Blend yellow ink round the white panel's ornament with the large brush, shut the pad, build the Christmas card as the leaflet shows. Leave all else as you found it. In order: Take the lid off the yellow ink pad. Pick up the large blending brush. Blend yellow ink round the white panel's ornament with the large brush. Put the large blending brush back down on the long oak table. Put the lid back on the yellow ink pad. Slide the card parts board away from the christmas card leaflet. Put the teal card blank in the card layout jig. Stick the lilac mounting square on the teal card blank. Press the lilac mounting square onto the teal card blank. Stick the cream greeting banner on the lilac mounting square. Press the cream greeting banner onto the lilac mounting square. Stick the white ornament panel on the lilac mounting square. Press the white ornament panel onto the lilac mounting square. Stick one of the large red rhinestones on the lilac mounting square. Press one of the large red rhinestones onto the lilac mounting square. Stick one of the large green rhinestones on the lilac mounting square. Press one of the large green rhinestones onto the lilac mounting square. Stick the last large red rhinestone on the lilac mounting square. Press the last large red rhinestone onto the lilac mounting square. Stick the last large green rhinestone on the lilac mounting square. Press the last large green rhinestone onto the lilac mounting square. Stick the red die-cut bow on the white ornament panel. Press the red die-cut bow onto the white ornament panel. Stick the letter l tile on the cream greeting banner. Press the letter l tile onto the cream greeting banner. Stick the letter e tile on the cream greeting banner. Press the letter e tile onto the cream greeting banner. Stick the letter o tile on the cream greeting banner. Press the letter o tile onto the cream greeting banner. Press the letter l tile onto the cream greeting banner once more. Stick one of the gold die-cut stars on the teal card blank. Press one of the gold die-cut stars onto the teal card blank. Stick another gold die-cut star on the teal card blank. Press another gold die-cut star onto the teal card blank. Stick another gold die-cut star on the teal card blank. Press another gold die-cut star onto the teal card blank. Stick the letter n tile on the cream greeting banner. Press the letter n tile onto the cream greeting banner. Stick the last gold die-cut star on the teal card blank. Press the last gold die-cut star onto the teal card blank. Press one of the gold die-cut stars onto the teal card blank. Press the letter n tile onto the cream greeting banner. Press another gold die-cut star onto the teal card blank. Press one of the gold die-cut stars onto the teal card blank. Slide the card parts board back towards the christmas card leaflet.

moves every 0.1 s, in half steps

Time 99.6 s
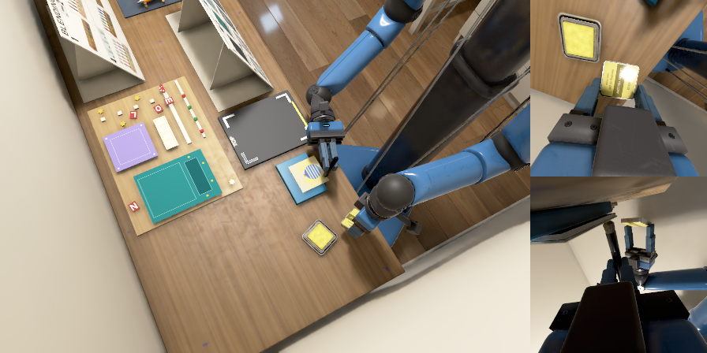C567 R557732348509498400600500509012e602686447 L576739313500600500569500572063e650687343

R483504543
R478504543
R475504541
R477504540
R487500525
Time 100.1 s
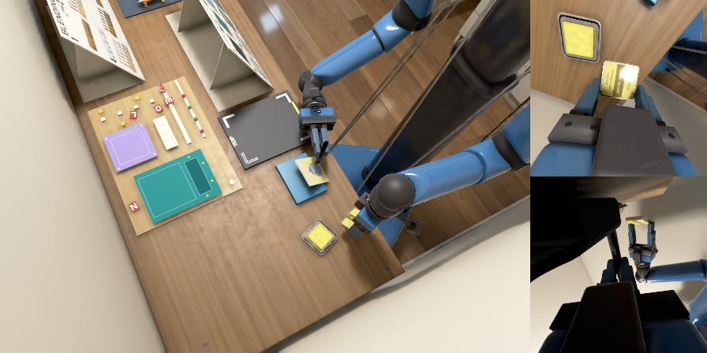C567 R551733359509499400600500509012e606686440 L576739313500600500569500572063e650687343

R496498507
hold
hold
hold
hold
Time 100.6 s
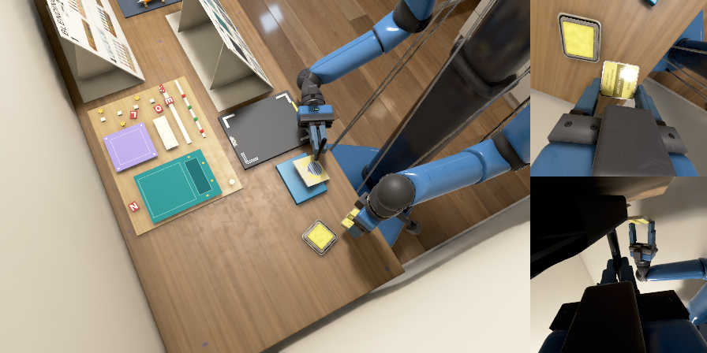C567 R551732360509499400600500509012e606686439 L576739313500600500569500572063e650687343

hold
R491478491511498501500
R482462478525492504500
R468480461548484506500
R456508449566480511500
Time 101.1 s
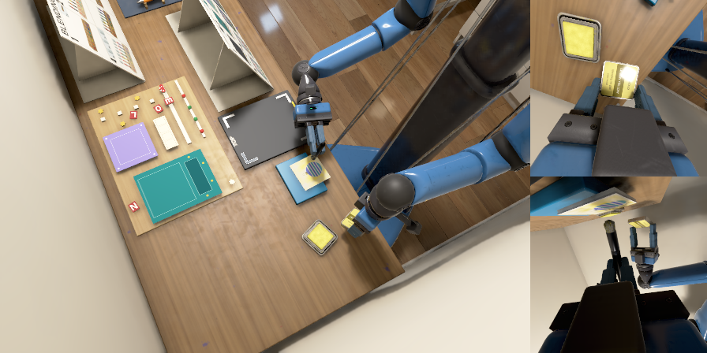C567 R547728355516520403599500516012e606686441 L576739313500600500569500572063e650687343

R447522444573480515500
R444528447574480517500
R442532451574480522500
R441536452575480524500
R440538454574482526500
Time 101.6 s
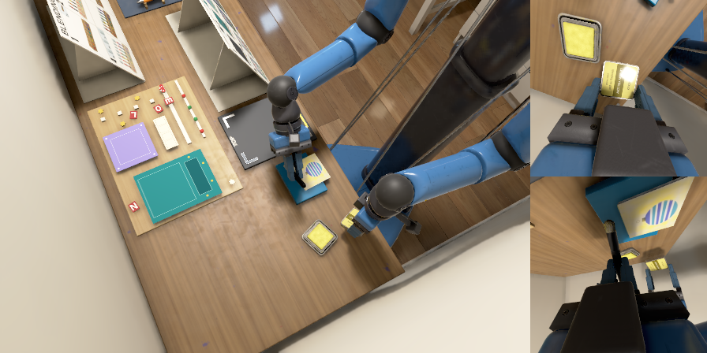C567 R534735342522575437594500534012e579689428 L576739313500600500569500572063e650687343

R441538457571482529500
R446536461562482529500
R454532468550484525500
R467522477537488521500
R478512487524492514500
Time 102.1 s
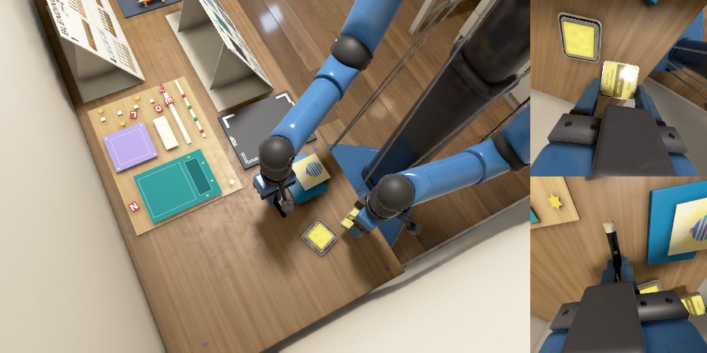C567 R519745330503600495587500549012e561681400 L576739312500600500569500572063e650687343

R489506495512496508500
hold
hold
hold
hold
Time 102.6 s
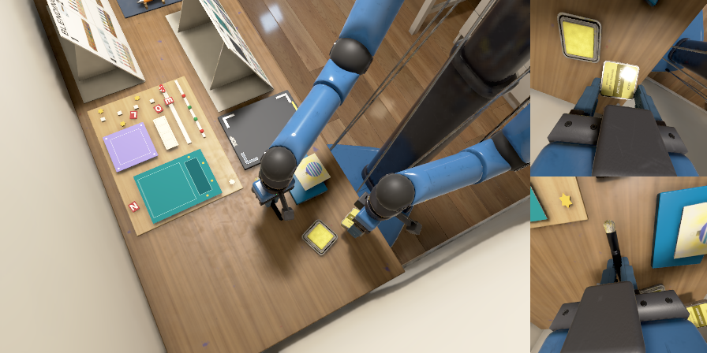C567 R517746329500600500586500551012e560679397 L576739313500600500569500572063e650687343

R531480478468510484500
R562458457437520468500
R571450453426522465500
R569452452422522468500
R567456451420522468500
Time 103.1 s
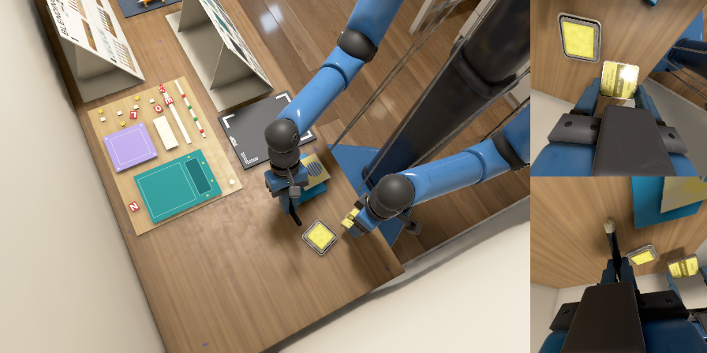C567 R530738320517588456592501538012e569686413 L576739313500600501569500572063e650687343

R565458452420522473500
R554466460428520479500
R543474468438518485500
R539480472444516487500
R533486479451514491500
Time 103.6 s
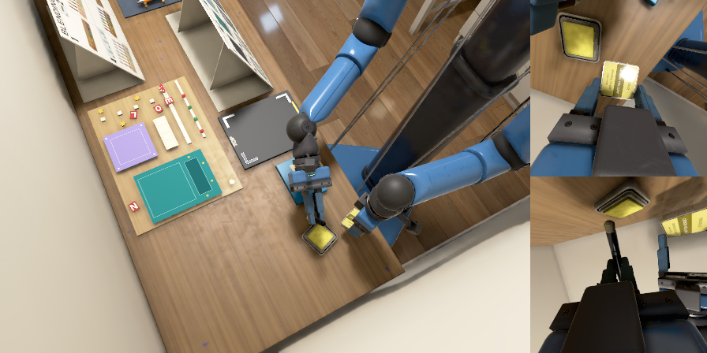C567 R546728309519533408598500520012e579689427 L576739313500600500569500572063e650687343

R528490485458512494500
R525492486462512495500
R522494488469510495500
R516494490475508496500
R507496495485504499500
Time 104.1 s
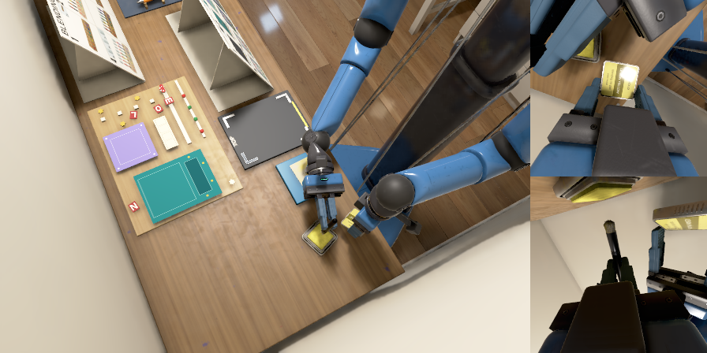C567 R552727305510503401599500510012e580689426 L576739313500600500569500572063e650687343

hold
hold
hold
hold
R504516500
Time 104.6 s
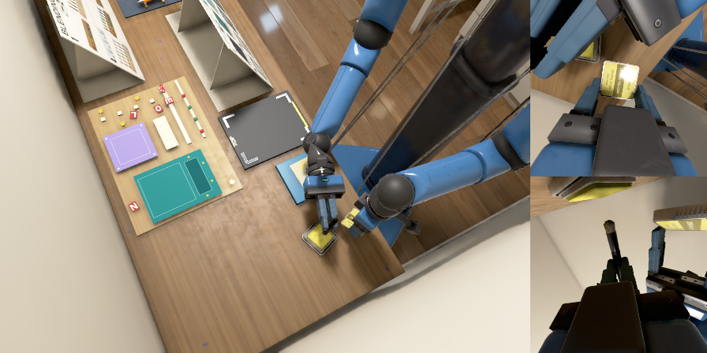C567 R553726305509498400600500509012e580689426 L576739313500600500569500572063e650687343

R504532500503500499500
R502528501
R500518500
R500512500
R502508501
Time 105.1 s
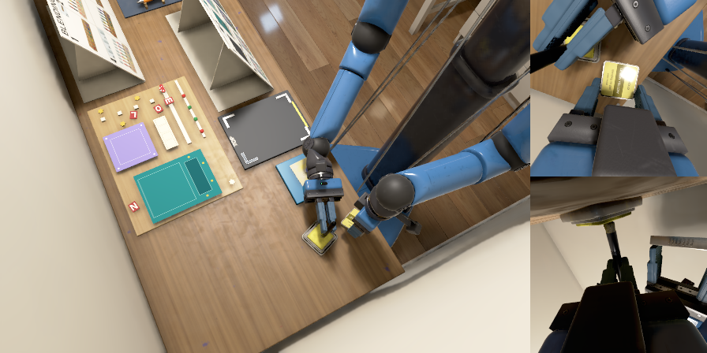C567 R553733305509499400600500509012e578689423 L576739313500600500569500572063e650687343

hold
hold
hold
R503484524
R507466553
R510472581
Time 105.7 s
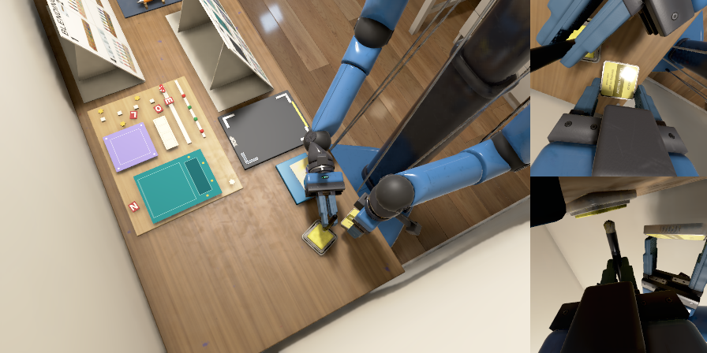C567 R554729310509500400600499509012e582689430 L576739312500600501569499572063e650687343

R511488602
R512496609
R513496607
R513498607
R512498605
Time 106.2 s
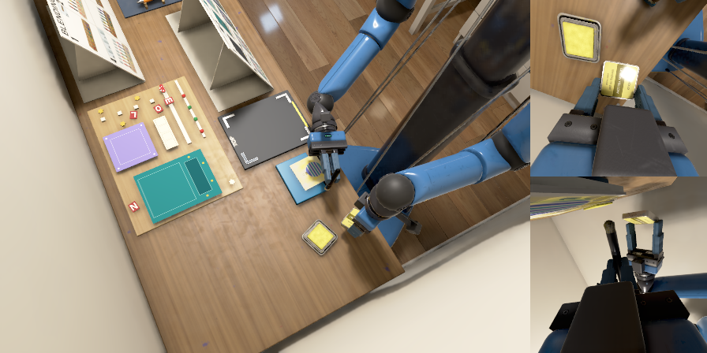C567 R557728340509500400600500509012e598686448 L576739313500600500569500572063e650687343

R511498593
R512498578
R510498556
R503500538
R500500518
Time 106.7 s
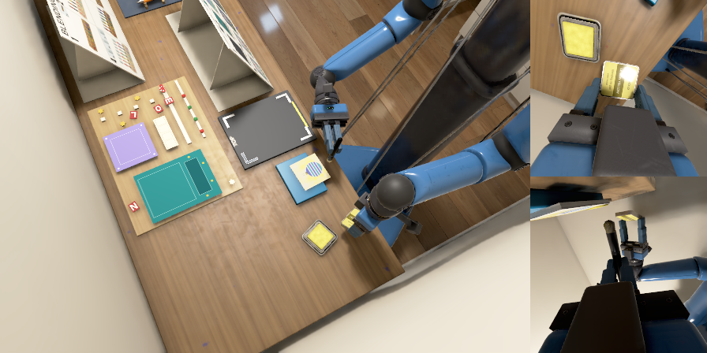C567 R559728359509500400600500509012e613682446 L576739313500600500569500572063e650687343

R500500504
hold
hold
hold
R498518499
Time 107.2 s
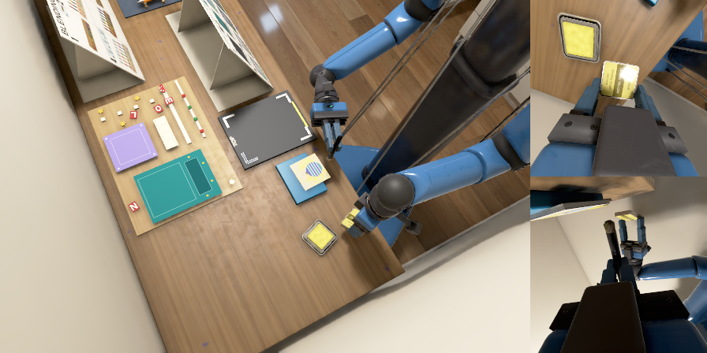C567 R559728360509500400600500509012e614682446 L576739313500600500569500572063e650687343

R495536497
R491534495
R489522495
R487510494
R487502494
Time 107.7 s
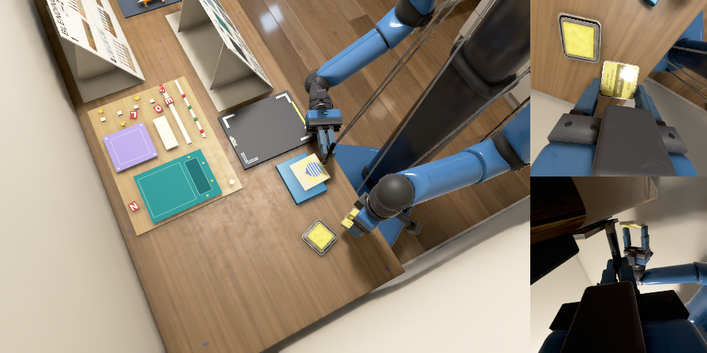C567 R556735358509500400600500509012e608685443 L576739313500600500569500572063e650687343

R490500493
R490500493
R487500494
R487498494
R496488498
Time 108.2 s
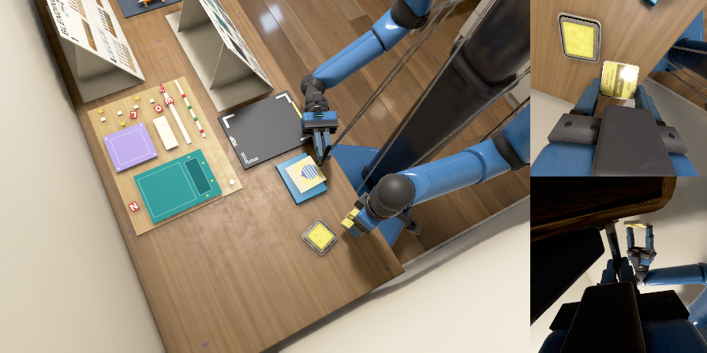C567 R554734356509500400600500509012e605686442 L576739313500600500569500572063e650687343

R503478504
R494476508
R481476511
R470484514
R465492516
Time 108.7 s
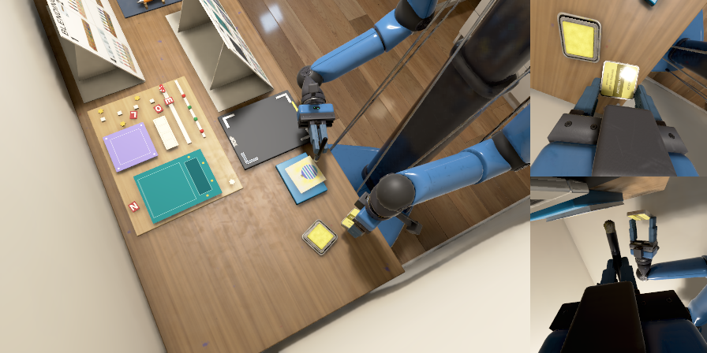C567 R549729359509500400600500509012e608685441 L576739313500600500569500572063e650687343

R477496511
R492498503
hold
hold
hold
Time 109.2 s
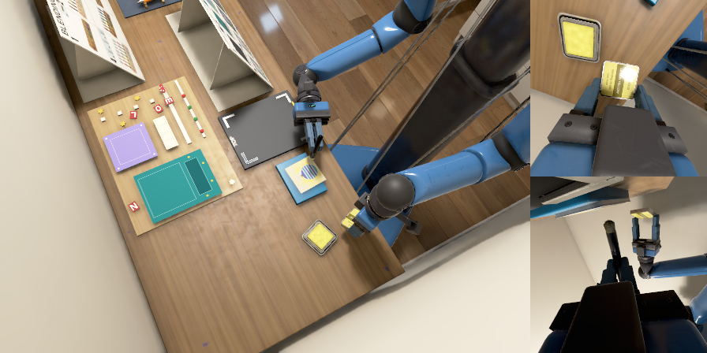C567 R547728360509500400600500509012e606686439 L576739313500600500569500572063e650687343

hold
hold
R496510500497498501500
R494518499
R496516500
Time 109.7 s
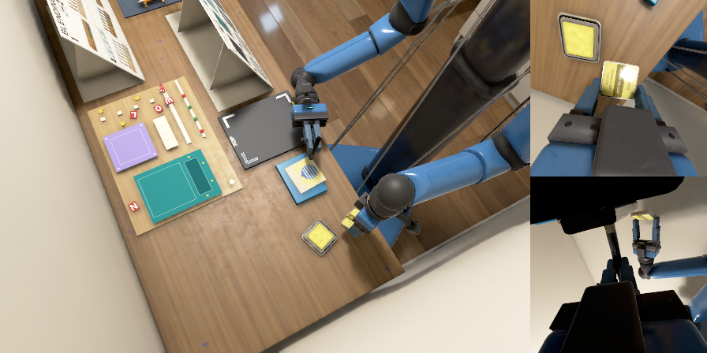C567 R546731360510498401600500510012e604686438 L576739313500600500569500572063e650687343

R500512500
hold
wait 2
R500502500
R500504500
hold
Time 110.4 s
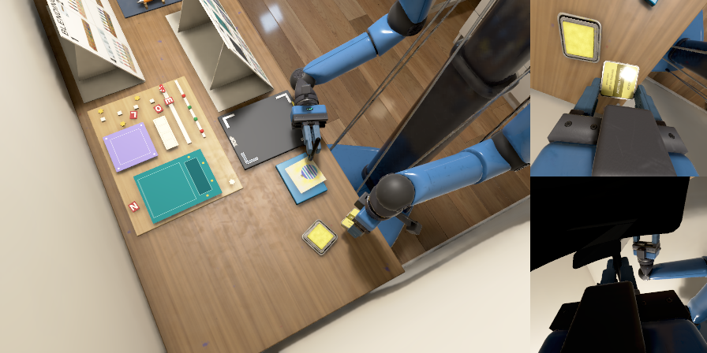C567 R546732360510498401599500510012e603687437 L576739313500600500569500572063e650687343

hold
hold
R504504496
R510504489
R511504483
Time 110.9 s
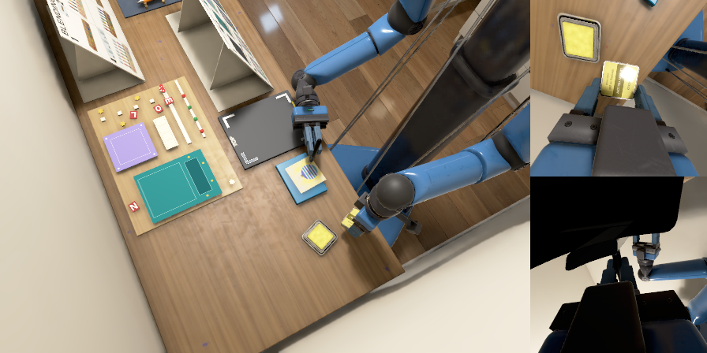C567 R547732359510499401600501510012e603686438 L576739313500600500569500572063e650687343

R509504482
R512504481
R515506483
R513506484
R510506480
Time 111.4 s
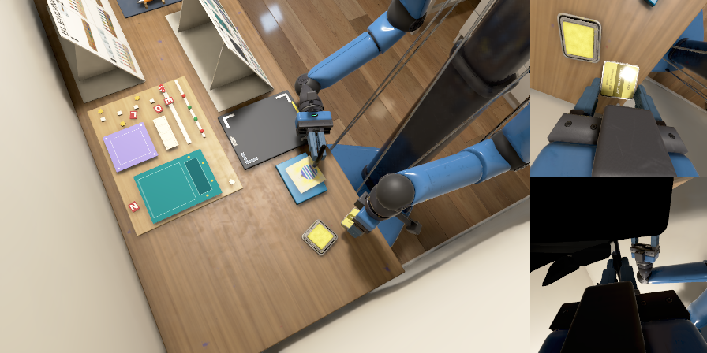C567 R550732355510498400600501510012e603686441 L576739313500600500569500572063e650687343

R511506479
R513506484
R507506495
R499506506
R493504514
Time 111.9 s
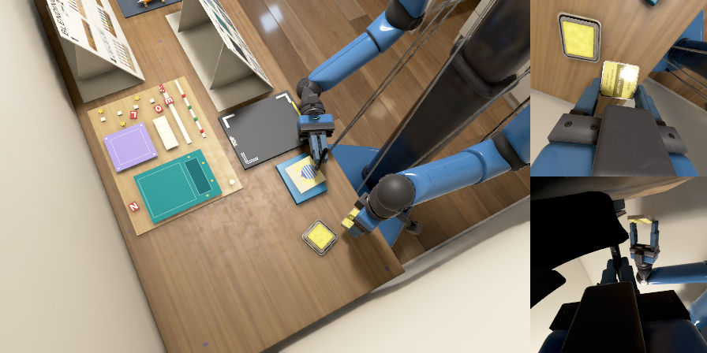C567 R551732353510497401599500510012e602686442 L576739312500600500569500572063e650687343

R490506520
R488506523
R488506523
R486506522
R488506519
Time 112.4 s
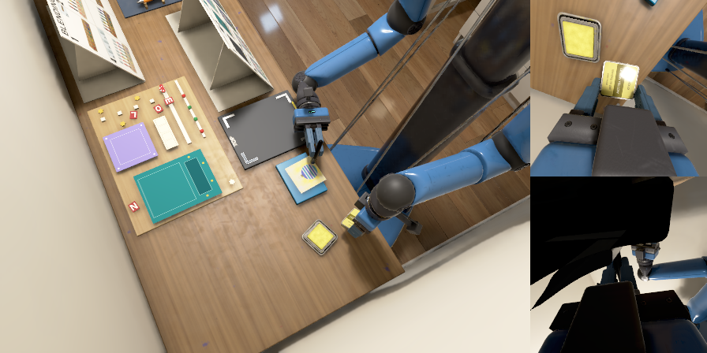C567 R548732358510497401599500510012e603687439 L576739313500600500569500572063e650687343

R492506512
hold
hold
R490484493516498504500
R482468482531494505500
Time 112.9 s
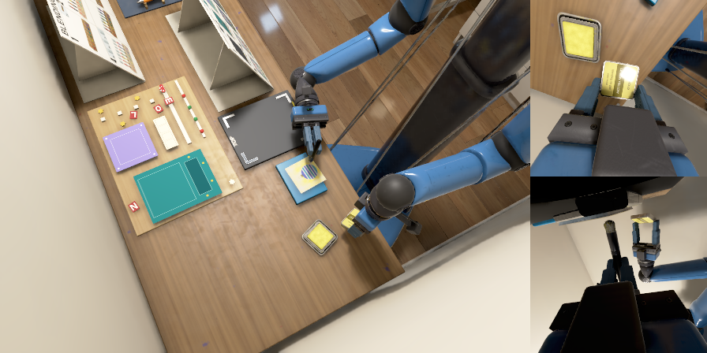C567 R546730358512505401599500512012e604686438 L576739313500600500569500572063e650687343

R471480463548486506500
R461506449564480510500
R454520445573480515500
R451526446576480518500
R449532450574480522500
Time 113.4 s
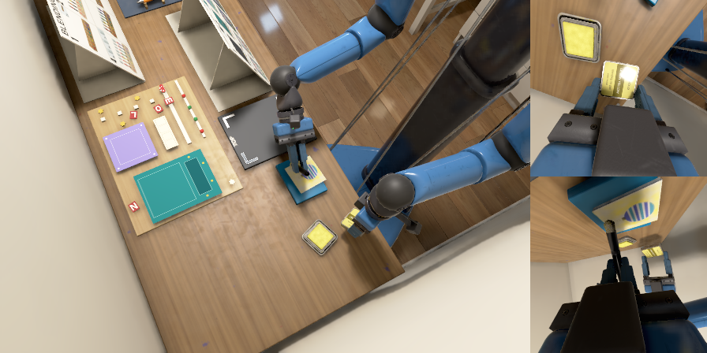C567 R536732345523559422596500528012e589689436 L576739313500600500569500572063e650687343

R447534453575480524500
R446538455573480528500
R446538457570480531500
R452536462562482529500
R460530469550486525500
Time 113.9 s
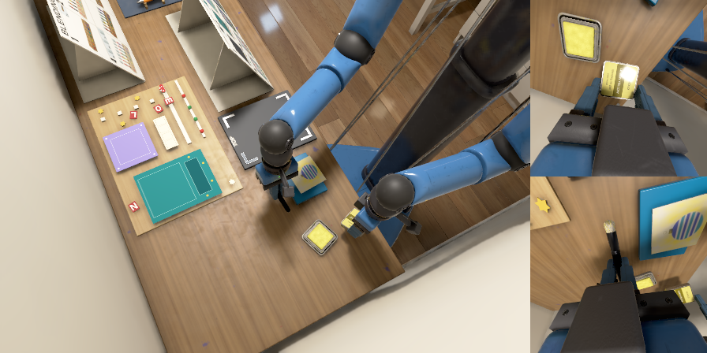C567 R522743333511597480589500546012e565684408 L576739313500600500569500572063e650687343

R469522478537488521500
R479514487524492514500
R491506495
hold
R500500500500500500500
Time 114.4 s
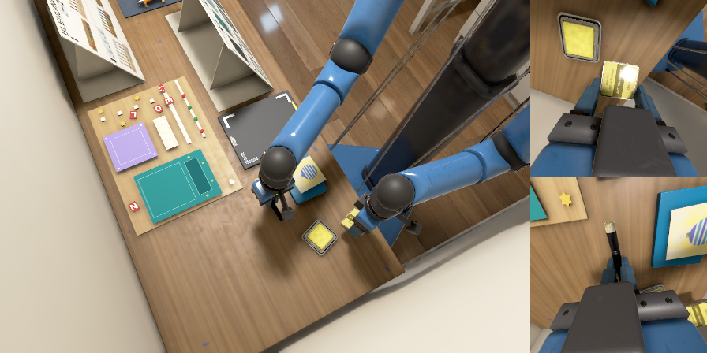C567 R517746329500600499586500551012e560679397 L576739313500600500569500572063e650687343

R500500500
hold
hold
R502524501
R501546503502500501500
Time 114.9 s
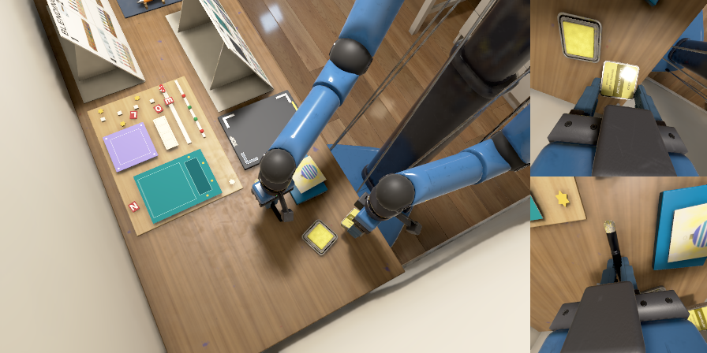C567 R517748329500600500586500551012e560679396 L576739313500600500569500572063e650687343

R501540503
R500524500
R500512500
R500508500
hold
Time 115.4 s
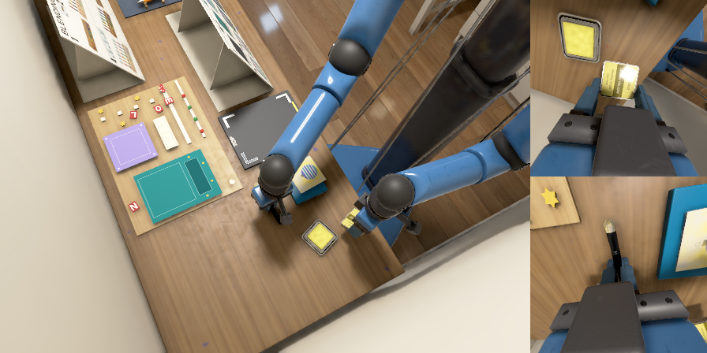C567 R517755329500600500586500551012e559678395 L576739313500600500569500572063e650687343

hold
hold
R500502500500500500522
hold
hold
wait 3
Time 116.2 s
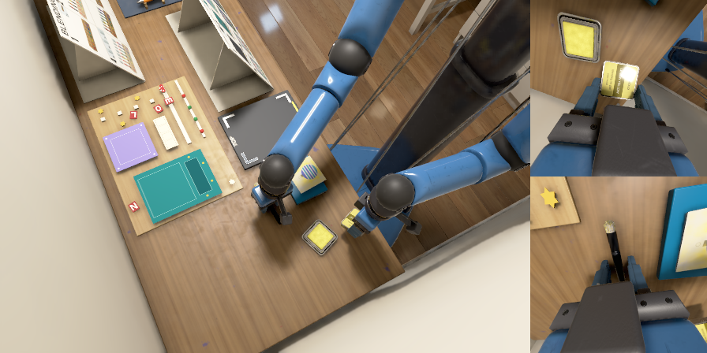C567 R517755329500600500586500551035e559678395 L576739313500600500569500572063e650687343

hold
hold
R500486500 L485502495506500505500
R500460500 L461506485516500517500
R500444500 L442508477523500525500
R502446501 L437508475527500527500
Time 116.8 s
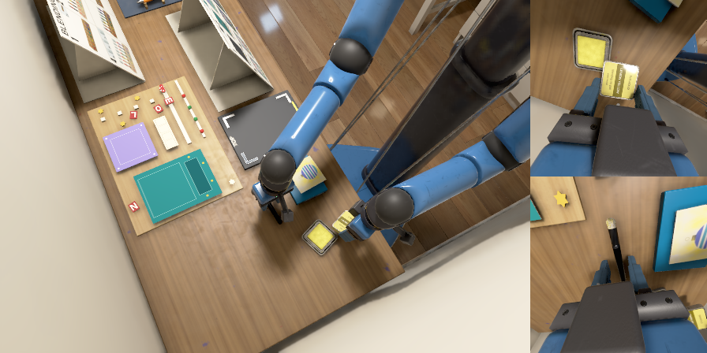C567 R517748329500600500586500551034e560679396 L568740310489599511569499572063e644688342

R500454500 L442506477525500526500
R500466500 L450504479521498522500
R500480500 L461504485516498517500
R500492500 L472502488512500513500
L485500495505500507500
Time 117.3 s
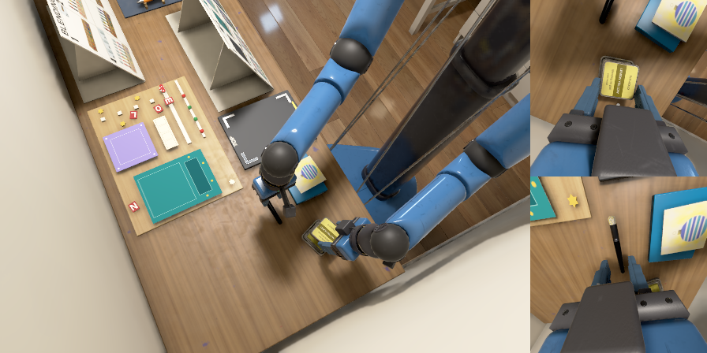C567 R517740329500600500586500551034e560680397 L556742304471591529569499572063e635689338

hold
L500500500
hold
hold
hold
L496520504502502501500
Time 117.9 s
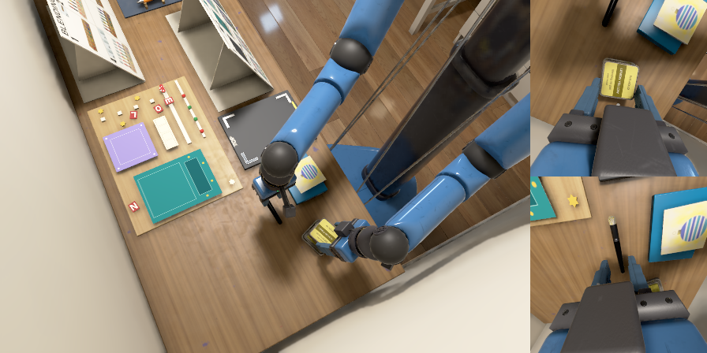C567 R517740329500600500586500551034e560679397 L555742304470591529569500572063e634689338

L492538507
L496534504499502502500
L497522501
L500516500
L500512500
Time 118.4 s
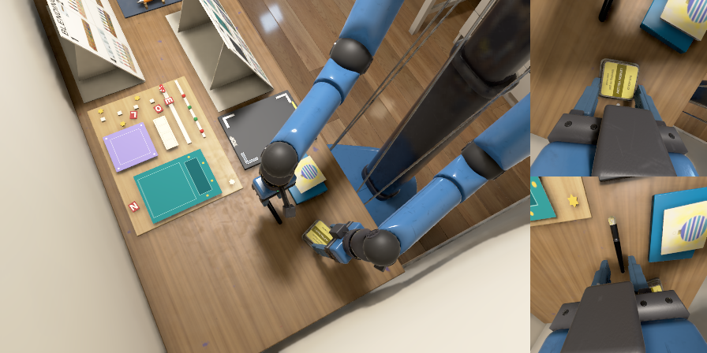C567 R517740329500600500586500551034e560679397 L554750305470590530570500571063e634689337

hold
hold
hold
L500502500500500500513
hold
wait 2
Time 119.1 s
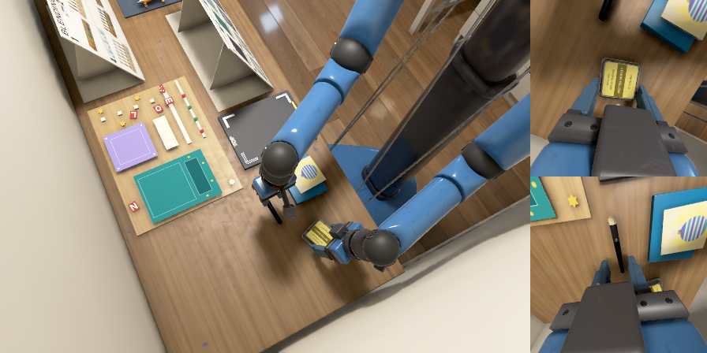C567 R517740329500600500586500551034e560679397 L554751305470591530570500571076e634689337

hold
hold
L499492502497500496460
L498478504491500491460
L496476503485500486460
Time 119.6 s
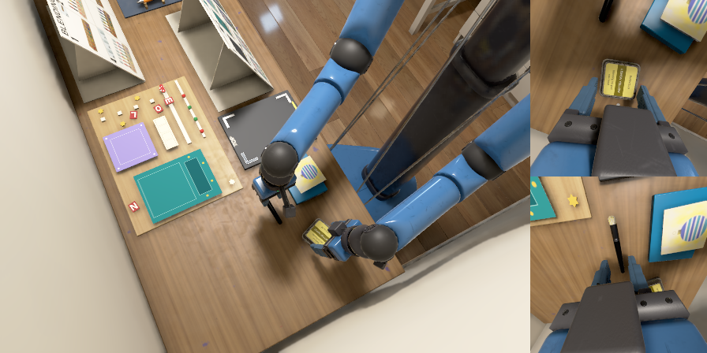C567 R517740329500600500586500551034e560679397 L554748305474593525570500571065e634689337

L496490504480500481460
L495500506479500478460
L495504506479500478460
L496504504479500480464
L496502503482500482500
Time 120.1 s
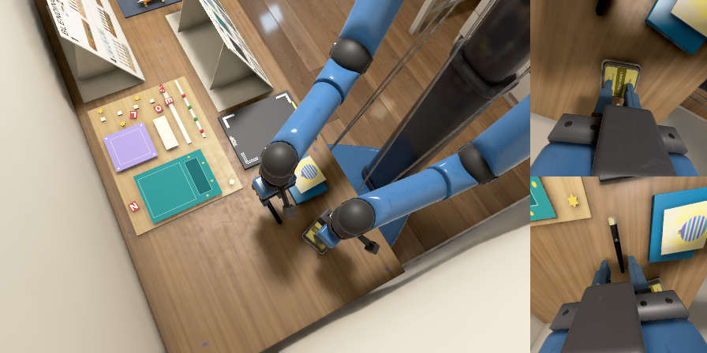C567 R517740329500600500586500551034e560679397 L552748307493600506570500571017e630689335

L496502503487500487500
L499500502489500490500
L499504502495500493500
L499514502
L502516501
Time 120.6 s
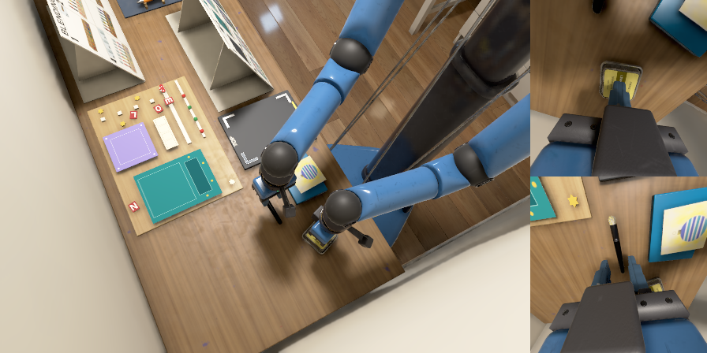C567 R517740329500600500586500551034e560679397 L552750307500600500570500571000e627689334

L502514501
L500512500
L500516500
L500520500
hold
hold
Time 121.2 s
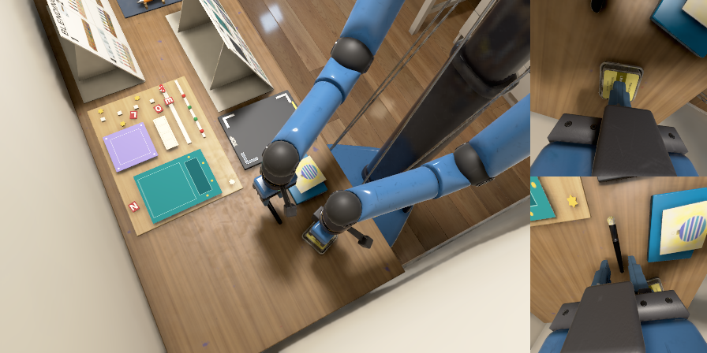C567 R518740329500600500586500551034e560679397 L552751307500600500570500572000e627689333

hold
R468482529502502501491 L496486498502498501500
R437462558 L490456493502494501500
R426454570502502501500 L466436474504476504500
R427454573504502502500 L443436458507458508500
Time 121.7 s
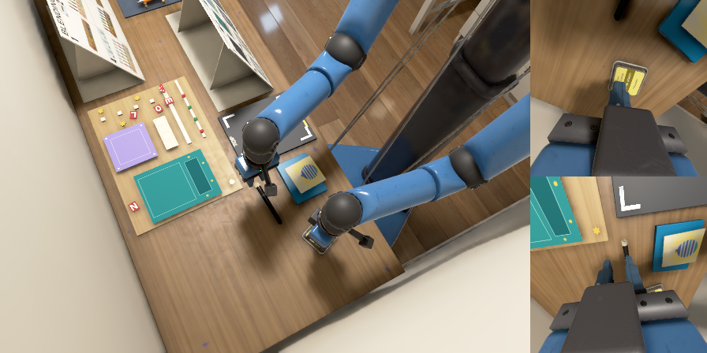C567 R505732341499600501587500550025e558680401 L547741303497600502560500580000e624689332

R430456572505502503500 L432442448508450511500
R429456570505502503500 L428446443509448513500
R430456568504504502500 L425446440508446515500
R430456568504504502500 L425448440506446514500
R429454570 L427448441504446513500
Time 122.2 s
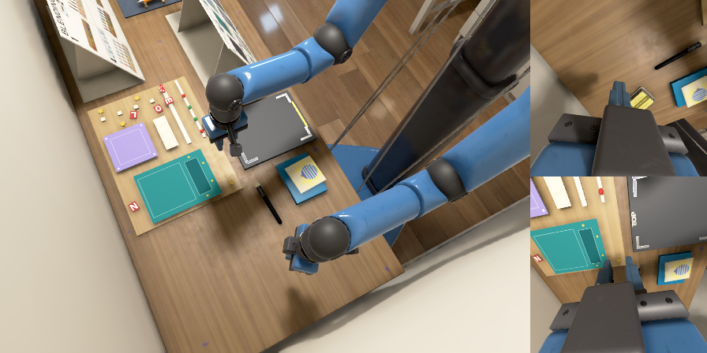C567 R485720360497600504588501548025e550679405 L526727287482598504513498599000e607685322

R429456570504502502500 L427446441502446514500
R437462562 L427446441499448515500
R450468551504502500500 L428448439499448515500
R464474536 L437452443497452514500
R478484522502502501500 L449460454496462512500
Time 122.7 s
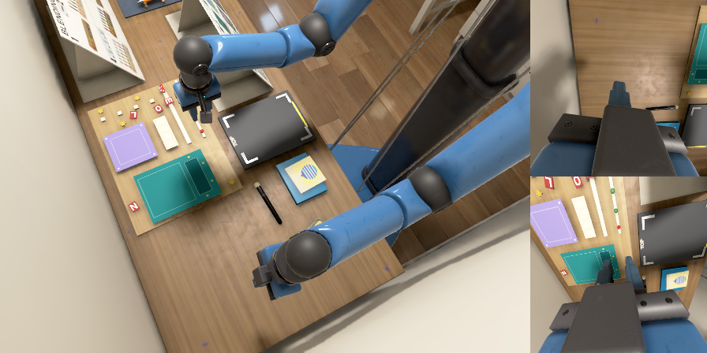C567 R471711373497600506589500546025e540675408 L509714272471595493469497595000e593678314

R489492512 L463472468498472508500
L475480478499480506500
R500498500 L488490489
L497496496499498502500
hold
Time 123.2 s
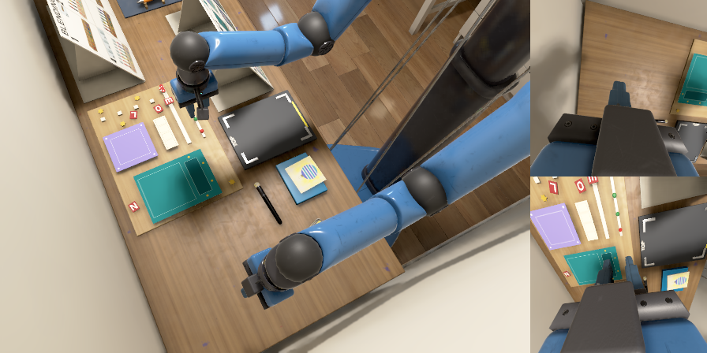C567 R470710375497600506589500546025e539675408 L503709266468594488455496589000e589675311

L502500501
hold
B505496500
B512490501
B517486501
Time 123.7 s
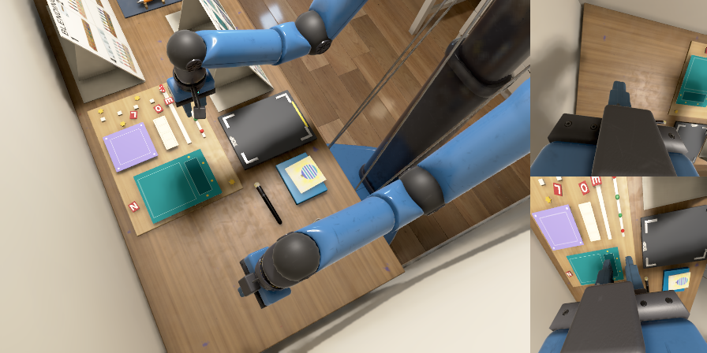C567 R467709375496600506589500546025e536675408 L500709267467594488455496589000e586675312

B518485501
B516487500
B509493500
hold
hold
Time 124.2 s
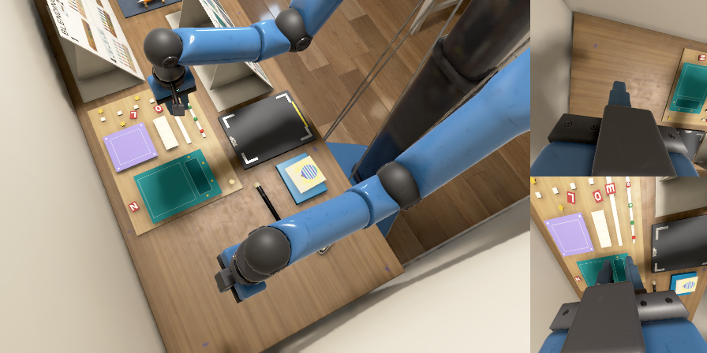C567 R458711377497600506589500546025e528675410 L491710269468594488455497589000e578675314

hold
hold
hold
R492506503
hold
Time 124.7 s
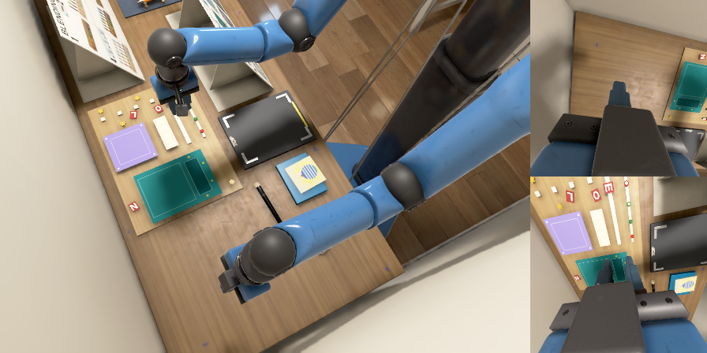C567 R459710377497600506589500546025e528675410 L492709268468594488455496589000e579675314

hold
hold
hold
R500504500 L500504500
R497518501e500516500 L497516501e500516500
